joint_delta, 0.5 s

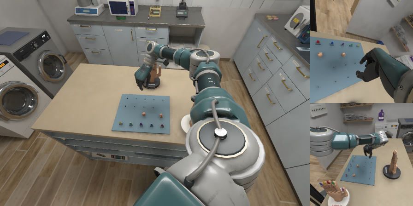R joints 68 61 -80 53 126 -84 -105, 520 -411 163, -1 3 -100, 0 100 3, 14, tips 14 26 124, 15 68 125, 6 43 73, -10 40 66, -21 40 59. Torso joints 884. Base. Camera 105 -61 717, 41 -44 -80, -73 -68 0

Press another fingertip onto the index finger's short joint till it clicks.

R507423440510412372246499t500501500i500500500m500500500r500500499l500500500 B500500500
